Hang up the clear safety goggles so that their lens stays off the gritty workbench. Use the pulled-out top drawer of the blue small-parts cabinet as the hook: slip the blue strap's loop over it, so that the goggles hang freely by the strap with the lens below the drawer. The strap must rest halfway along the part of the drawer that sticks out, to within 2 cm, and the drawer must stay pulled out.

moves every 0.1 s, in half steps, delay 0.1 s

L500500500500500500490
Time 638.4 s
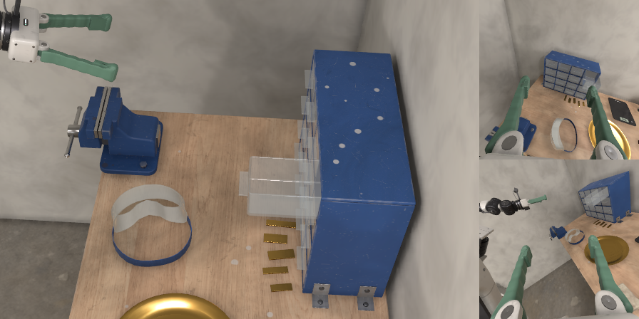C547 R428715358524518595589534471124e390749232 L453696496594529518519500402124e317636508

L504518502498502506500
L512546505495506516479
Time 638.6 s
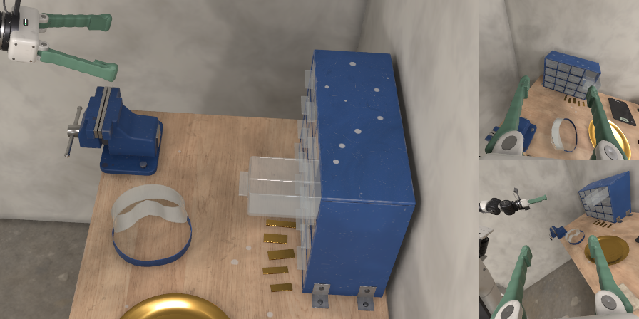C547 R428715358524518595589534471124e390749232 L454697496593531518519499402118e317636508

L520576506494508524500
L524602502494508528488
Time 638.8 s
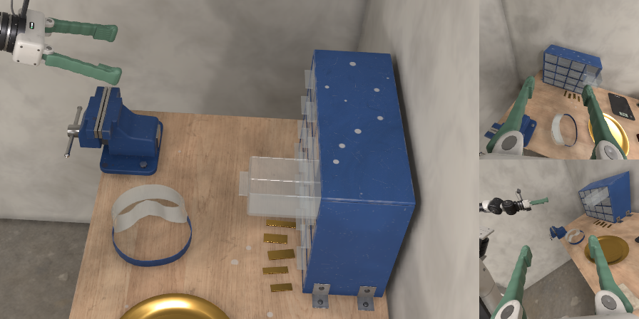C547 R428715358524518595589534471124e390749232 L455702497592537515516499401103e319637509

L520618498494506526500
L517620493494504522487e571540538
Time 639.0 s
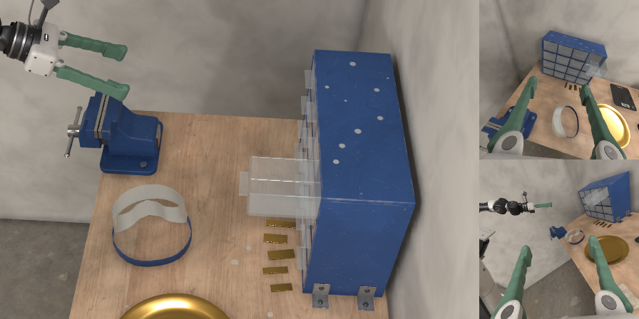C547 R428715358524518595589534471124e390749232 L458718496587548511513498401093e329640514

L509622489497500516500e571554540
L505620482499498512486
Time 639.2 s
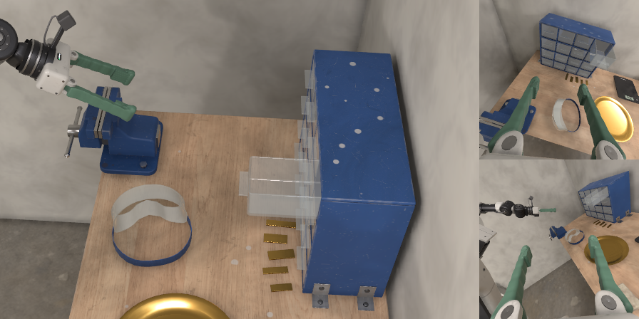C547 R428715358524518595589534471124e390749232 L459727496584553510513497401083e333643516

L506620480499496508500
L506618480502494506500
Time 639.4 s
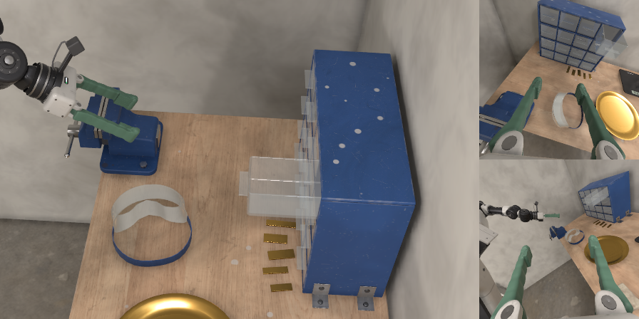C547 R428715358524518595589534471124e390749232 L460741494582556510514498401072e341651521

L504618478502494506500
L506614478499494508500
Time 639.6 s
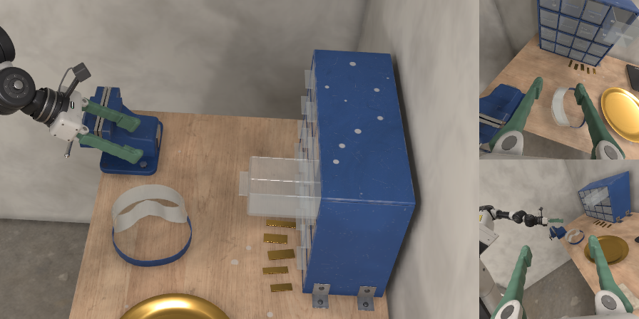C547 R428715358524518595589534471124e390749232 L460754491581558512516498401072e347663526

L505598482499494510500
L505576488499498508500
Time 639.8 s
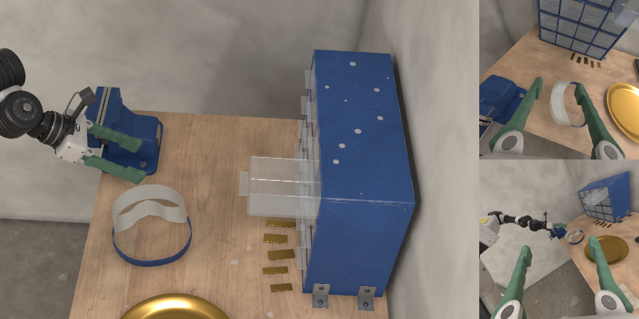C547 R428715358524518595589534471124e390749232 L461766489579560514518499402072e350678529

L505546492500500506500
hold
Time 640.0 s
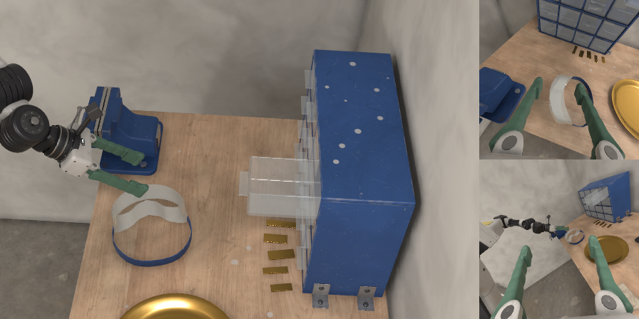C547 R428715358524518595589534471124e390749232 L462773488577563514519499402072e352689530

hold
hold
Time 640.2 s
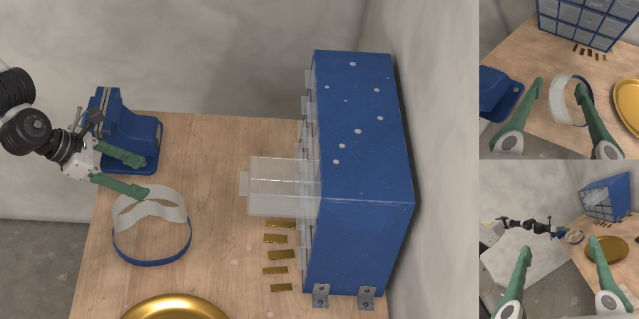C547 R428715358524518595589534471124e390749232 L462774488576563514519499402072e352693530

L502504500
L508520503500498500500
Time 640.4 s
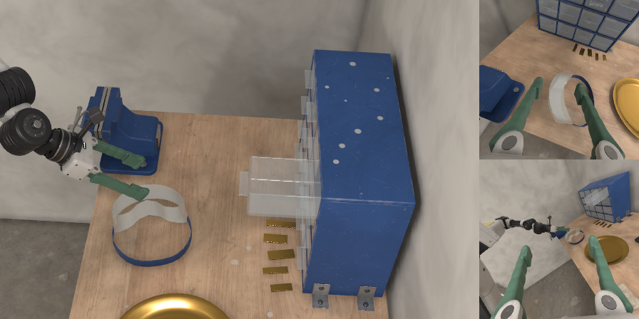C547 R428715358524518595589534471124e390749232 L462774488576563514519499402072e352693530

L512540503
L518554503500498500500
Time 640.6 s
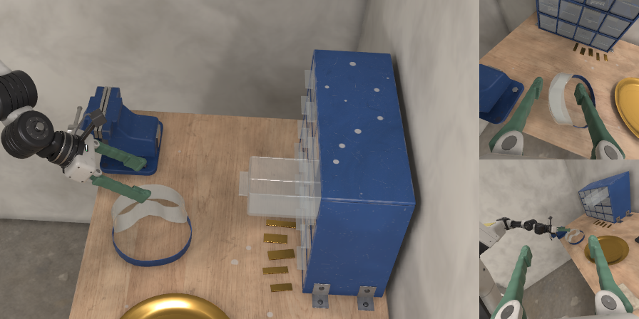C547 R428715358524518595589534471124e390749232 L463778488576563515520499402072e352698529

L522558504500498500500
L518550503
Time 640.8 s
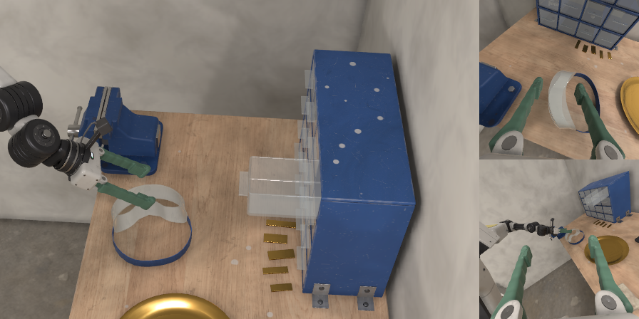C547 R428715358524518595589534471124e390749232 L466785489576563515520499402072e353707528

L512536503
L506518500
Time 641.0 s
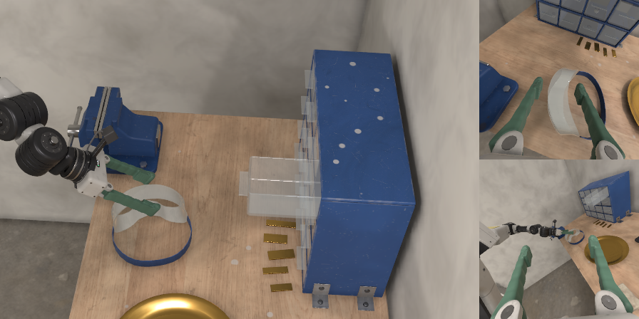C547 R428715358524518595589534471124e390749232 L467788489576563515520499402072e353710528

hold
hold
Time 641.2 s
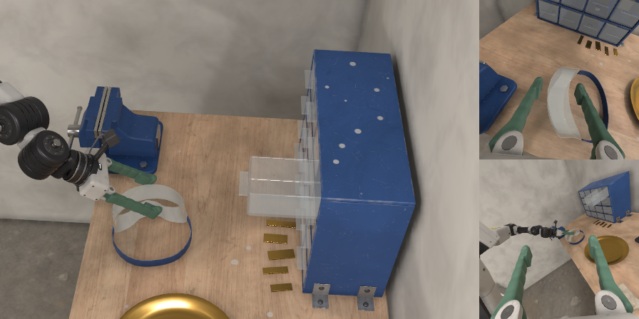C547 R428715358524518595589534471124e390749232 L467790489576563515520499402072e353712527

L500500500500498500460
L500500500500498500460
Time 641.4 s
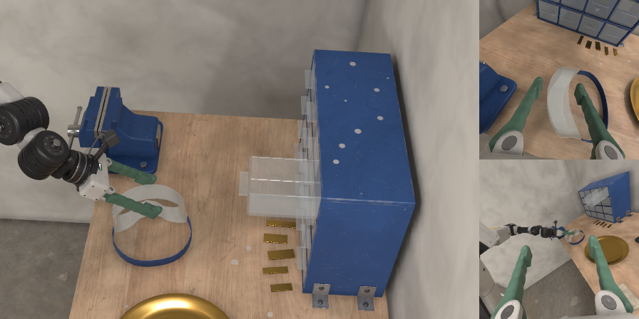C547 R428715358524518595589534471124e390749232 L467790489576563515521499402072e353712527

L500500500500500500460
hold
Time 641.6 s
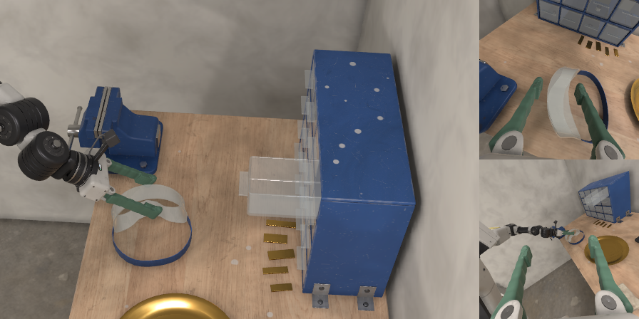C547 R428715358524518595589534471124e390749232 L467790489576563516521499402064e353713527

L500500500500500500460
L500500500500500500460
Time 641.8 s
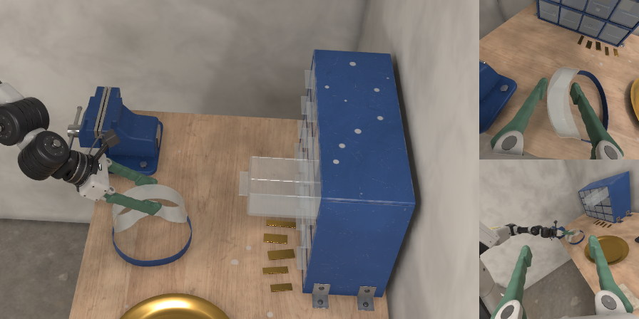C547 R428715358524518595589534471124e390749232 L467790489576563516521499402047e353713527

L500500500500500500490
L500500500500500500490
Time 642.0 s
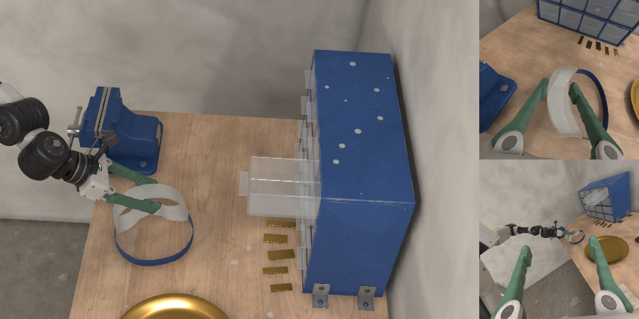C547 R428715358524518595589534471124e390749232 L467790489576563516521499402045e353713527

L500500500500500500490
hold
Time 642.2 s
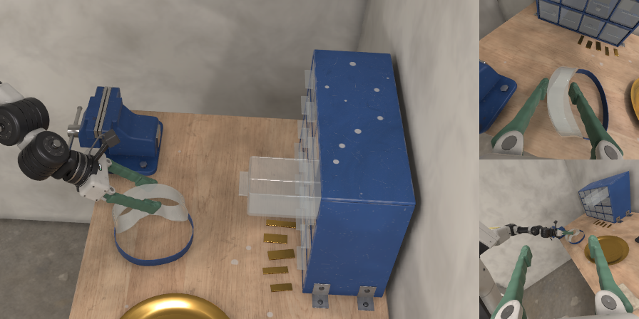C547 R428715358524518595589534471124e390749232 L467790489576563516521499402044e353713527

hold
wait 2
L501480490490496495500
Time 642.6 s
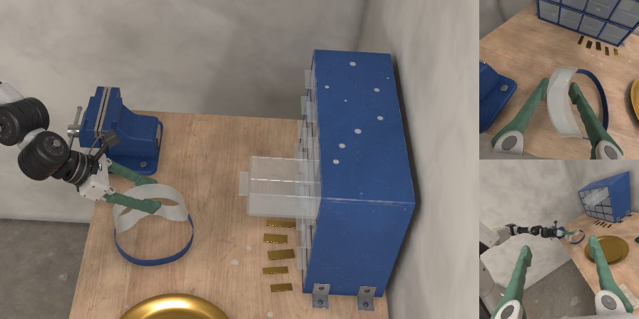C547 R428715358524518595589534471124e390749232 L467790489576563516521499402044e353713527

L502464476479492488500
L503462464464486479500
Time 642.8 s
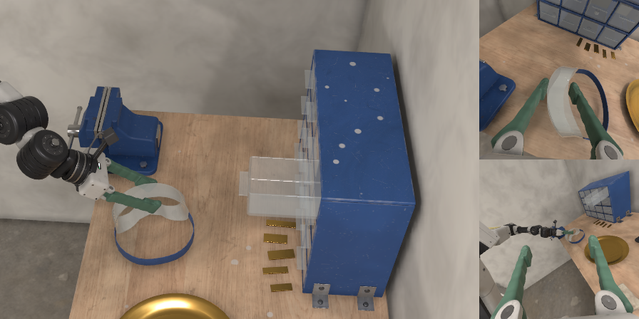C547 R428715358524518595589534471124e390749232 L468787487577562514523494403044e353712528

L508470454452480470500
L512474451447476466500
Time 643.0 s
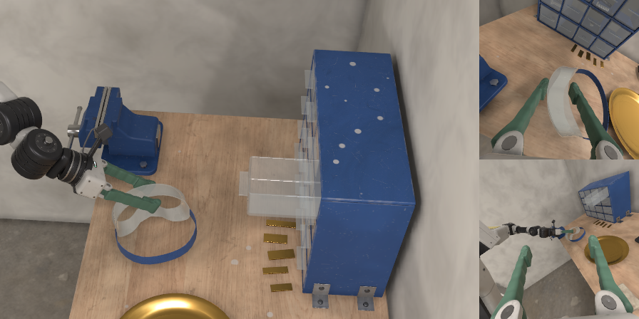C547 R428715358524518595589534471124e390749232 L468783483581557510528477407044e352710528

L514476449447474464500
L516480453455474466500e483616465
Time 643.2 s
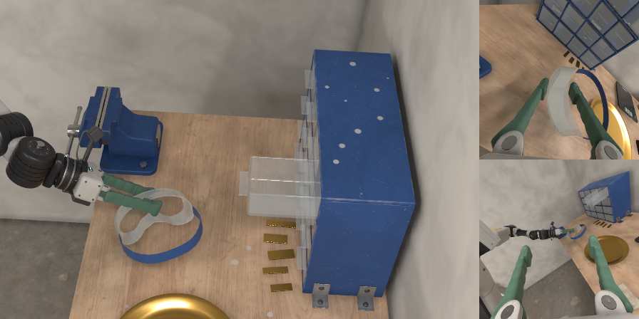C547 R428715358524518595589534471124e390749232 L470780476588546507532450420044e349719526

L515484457460474469500e488632449
L517484459464474469500e489642431
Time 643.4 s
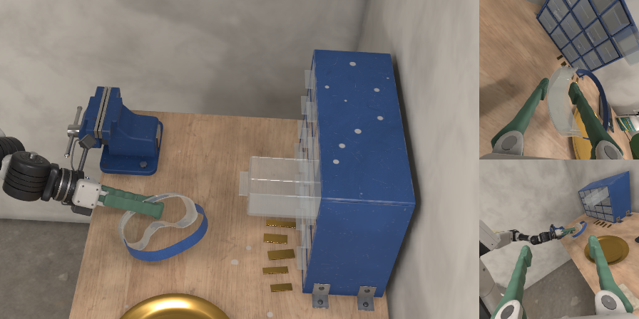C547 R428715358524518595589534471124e390749232 L471779473591540508533438429044e348725524

L519484465468474471500
L520484470470472472500
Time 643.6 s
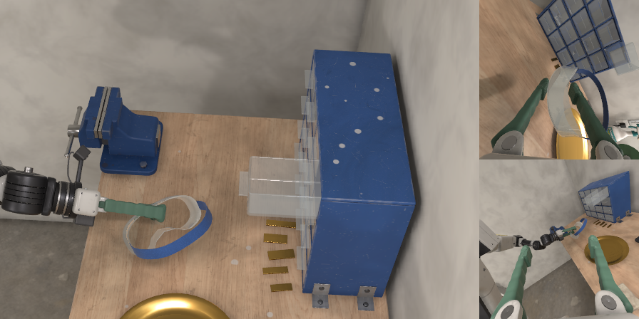C547 R428715358524518595589534471124e390749232 L473777468594531512532426441044e347740518

L520486472472472472500
L522484474474470472500
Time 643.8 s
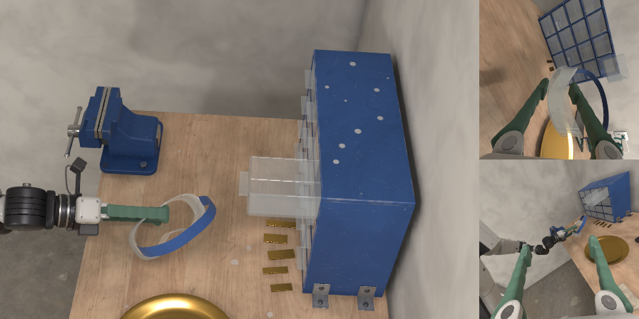C547 R428715358524518595589534471124e390749232 L475775465595522521529415456044e347761502

L524484476474468472500
L526482478476466470500
